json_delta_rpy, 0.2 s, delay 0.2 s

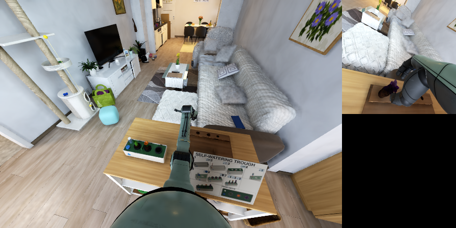R 819 -166 173, 0 0 -100, 83 -56 0, 58, tips 19 18 149, 31 95 150, 8 95 150, -13 48 79. Base. Camera 137 -1 930, 71 0 -70, 0 -100 0

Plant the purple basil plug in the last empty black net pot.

{"arm": {"position": {"x": -0.5, "y": 0.1, "z": -33.9}, "rotation": {"roll": 0.1, "pitch": -0.3, "yaw": 0.0}}}
